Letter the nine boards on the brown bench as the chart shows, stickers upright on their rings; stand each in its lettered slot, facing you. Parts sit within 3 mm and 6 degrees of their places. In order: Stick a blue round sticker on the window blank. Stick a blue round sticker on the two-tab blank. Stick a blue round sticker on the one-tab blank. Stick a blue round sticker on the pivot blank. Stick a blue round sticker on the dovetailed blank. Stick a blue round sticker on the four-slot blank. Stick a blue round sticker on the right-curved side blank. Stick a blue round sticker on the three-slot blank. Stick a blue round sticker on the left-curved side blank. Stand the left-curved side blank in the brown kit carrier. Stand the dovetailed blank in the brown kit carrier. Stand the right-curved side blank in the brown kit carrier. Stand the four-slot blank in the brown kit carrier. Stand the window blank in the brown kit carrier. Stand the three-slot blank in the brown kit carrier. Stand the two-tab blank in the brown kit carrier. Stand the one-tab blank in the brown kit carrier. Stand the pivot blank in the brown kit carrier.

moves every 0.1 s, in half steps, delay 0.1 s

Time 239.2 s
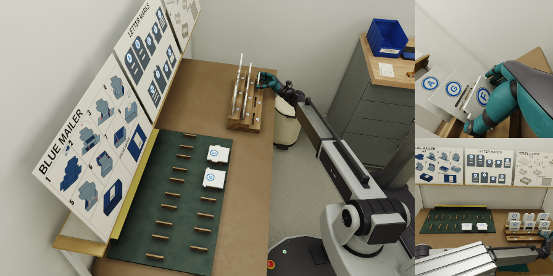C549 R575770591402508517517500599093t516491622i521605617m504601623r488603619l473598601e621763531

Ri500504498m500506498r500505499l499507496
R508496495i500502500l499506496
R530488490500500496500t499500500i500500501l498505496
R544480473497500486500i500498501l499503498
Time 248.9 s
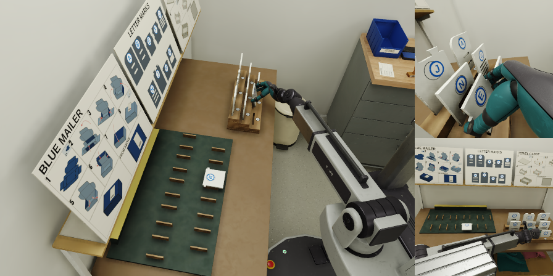C549 R566767560422559520520493598091t515492622i521598621m504597623r488593619l472593603e606739498

R498500499493496503500
R498502503492496502500t502514502i499492502m500495501
R498504503491494504500
R505506503493496512500
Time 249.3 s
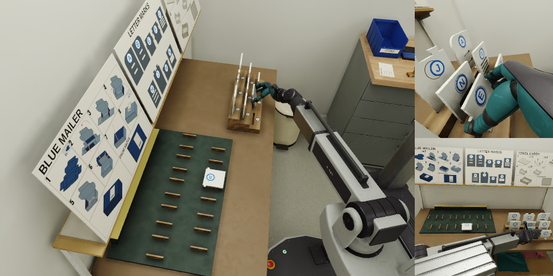C549 R566767560421559516518497598091t514492622i521599621m505597623r488593619l472593603e607738500

R513508501498498520500
R513508498500500516500
hold
R499498497
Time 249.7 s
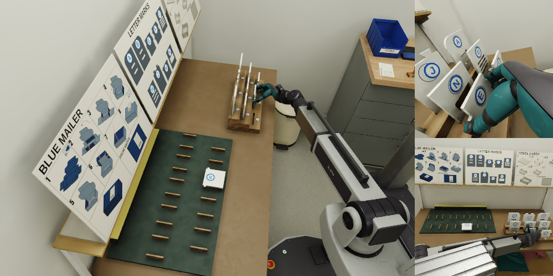C549 R568769561414550513516502599091t516492622i520599621m504597624r488593619l472593603e611742502

hold
R499498497502500501500
R502504497503500507500
R507510497502500513500
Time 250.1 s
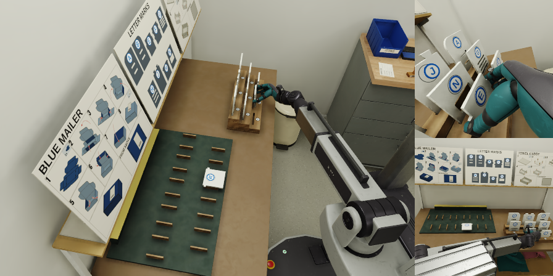C549 R568769561414549514516501599091t515492622i520599621m504597624r488593619l472593603e612743502

R508514498502500515500
R505512499503500514500t500512502i500493502m500496500l500499501
R504508498502500508500t500505501i500497501m500498500l500500501
R501504498t499500500i500501500m500501500
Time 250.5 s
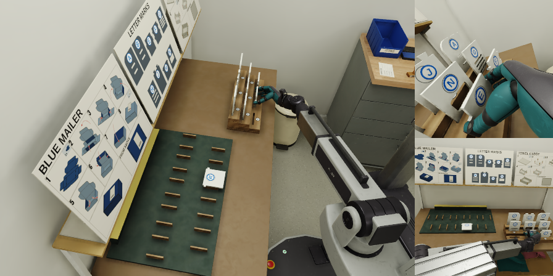C549 R569772561409540514516501599091t515491622i521599621m504597623r488593619l472592603e615749501

Rt500499500r500501500l500502499
Ri500501500m500501500r500502500
Ri500501500m500501500r500502500l499502499
Rt500499499i500502499m500503500r500503500l499503499
Rt500495497i500507497m500508499r500506500l499508496
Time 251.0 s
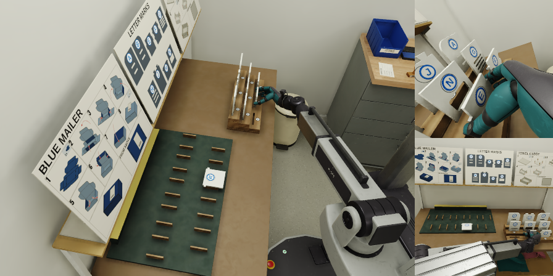C549 R569772561409539514516501599093t515490622i521601620m504599624r488595619l472594602e615750501

Rm500508498r500506501l499513492
Rm500506498r500508499l500512492
Rt499500500r500508498l500505496
R502496497t500501501m500502499r500507498l500502498
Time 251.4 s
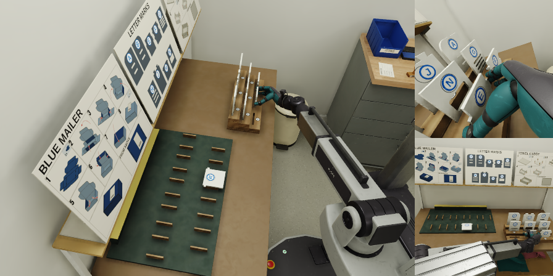C549 R569772561409539514516501599093t515485619i521607617m504607622r488604619l472608594e615750501

R519482493i501500500l499500500
R537464481500500493500l500500501
R546446455496500479500l500498501
R538438425494500464500l500498502
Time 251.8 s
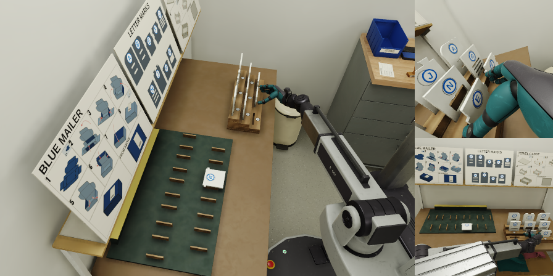C549 R576765556412546514517501599093t515486620i522607618m504609621r488609618l472607595e620741497

R511444397492500455500l500498502
R481456381491500450500t500503501i500495502m500498501r500496502
R458470376491500450500t500505502m500495502r500494502l500496503
R442484379491498453500l500495503
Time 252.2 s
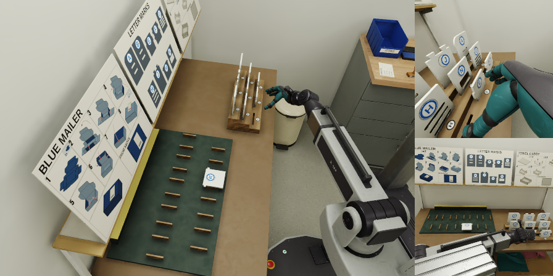C549 R577757536430570511518501598093t515487621i522605619m504608621r488607619l472605596e616726481

R430496383491498453500t500501500m500501500r500498500
R422504385492498455500t500507501i499496501m500499500
R417510389491500457500t500501500i499500500
R414516392491500457500i500499500m500499500
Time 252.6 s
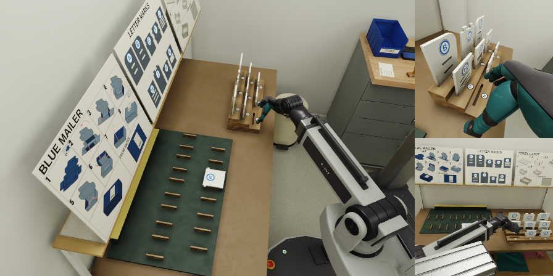C549 R562758508460592506518501598093t515494622i521600620m504604622r488604619l472600599e591715455

R410518394493498458500i500502500m500499501
R409520396492498460500
R406522396491498462500m500499500
R406522396491498462500
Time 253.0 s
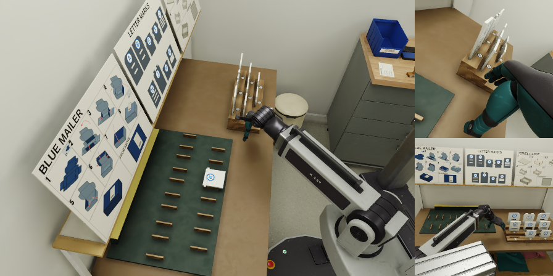C549 R547762489486599502518500598093t515492622i521602619m504604623r488604619l472600599e572714443

R407522395492498463500
R410522394491498464500
R410522394491500464500
R415522397491500464500
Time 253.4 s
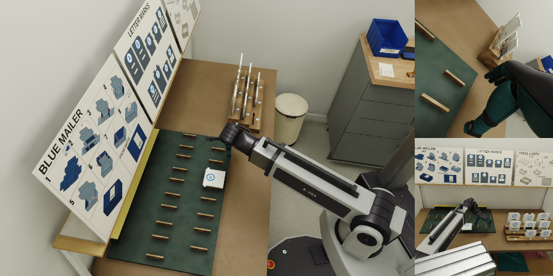C549 R529766467513599498518500598093t515492622i521602619m504603623r488604619l472600599e545717428

R422520404491498469500
R434518416492498474500
R446518430493500477500
R457520444495500478500
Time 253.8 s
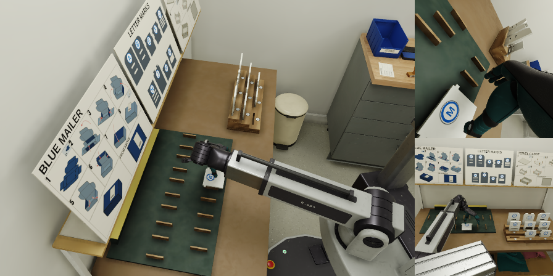C549 R515770448534594495518499598093t515492622i521602619m504603623r488604619l472600599e522721415

R469524458494500482500
R478524470497500486500
R488514486
hold
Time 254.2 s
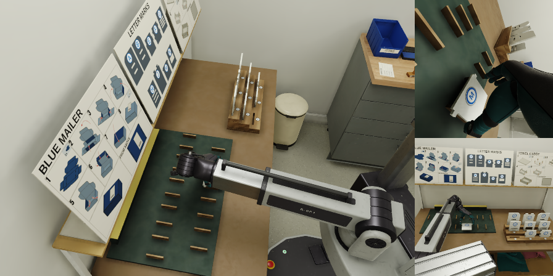C549 R510774440545589493518499598093t515492622i521602619m504603623r488604619l472600599e510726408

R498500499498500499500
R498500499
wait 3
R499502502
hold
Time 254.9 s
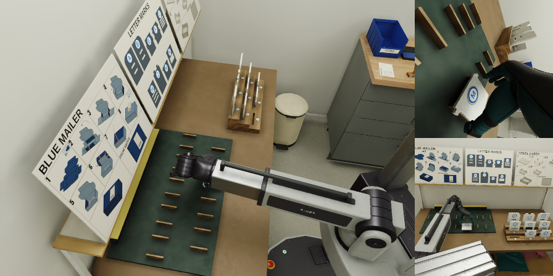C549 R510774439545589492518500598093t515492622i521602619m504603623r488604619l472600599e509727408

hold
R500502500
R502514501
R502526501t500502500i500499500m500498500r500498500l500502499
